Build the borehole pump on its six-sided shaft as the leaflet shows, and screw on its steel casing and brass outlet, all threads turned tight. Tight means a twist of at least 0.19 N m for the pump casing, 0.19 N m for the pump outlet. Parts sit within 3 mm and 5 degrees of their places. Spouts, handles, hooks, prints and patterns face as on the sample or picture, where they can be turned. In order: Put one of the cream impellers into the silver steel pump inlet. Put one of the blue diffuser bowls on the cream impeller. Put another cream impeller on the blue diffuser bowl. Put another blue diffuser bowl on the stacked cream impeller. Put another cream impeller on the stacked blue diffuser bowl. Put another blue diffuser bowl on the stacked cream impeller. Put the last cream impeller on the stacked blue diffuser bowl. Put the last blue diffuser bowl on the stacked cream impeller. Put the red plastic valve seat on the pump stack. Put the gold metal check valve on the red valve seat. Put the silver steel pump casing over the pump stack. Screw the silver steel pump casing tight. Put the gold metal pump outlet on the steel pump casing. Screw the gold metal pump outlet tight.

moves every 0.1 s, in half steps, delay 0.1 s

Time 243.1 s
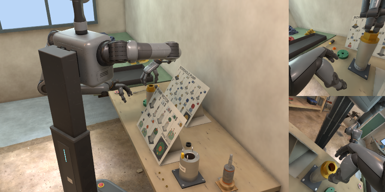C528 R509698679500600500408500460062t517507624i527586625m506586624r487540567e536623612 L470731679549586485470500405079t517501623i528406625m506406625r487460567e355683631

R474426478
R474438478
R482456484
R490472490
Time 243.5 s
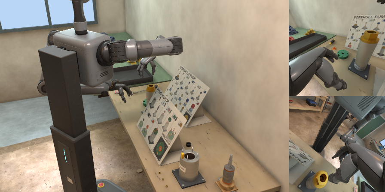C528 R503681674500600500408500460062t517507624i527586625m506586624r487540567e540614605 L470730678549586485470500405079t517501623i528406625m506406625r487460567e355683631

R495486497
hold
hold
hold
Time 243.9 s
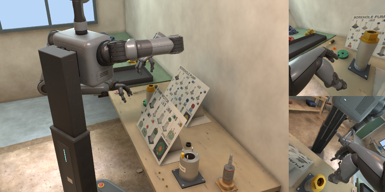C528 R502678673500600500408500460062t517507624i527586625m506586624r487540567e540613605 L470730679549586485470500405079t517501623i528406625m506406625r487460567e355683631

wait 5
R499500498
hold
hold
hold
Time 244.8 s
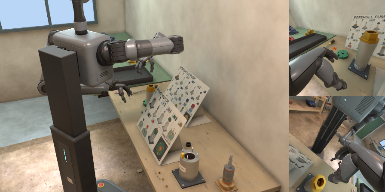C528 R502678673500600500408500460062t517507624i527586625m506586624r487540567e540613605 L470730679549586485470500405079t517501623i528406625m506406625r487460567e355683631

hold
hold
hold
hold
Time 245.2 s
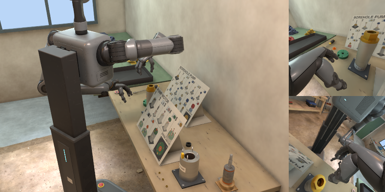C528 R502678673500600500408500460062t517507624i527586625m506586624r487540567e540613605 L470730679549586485470500405079t517501623i528406625m506406625r487460567e355683631

done
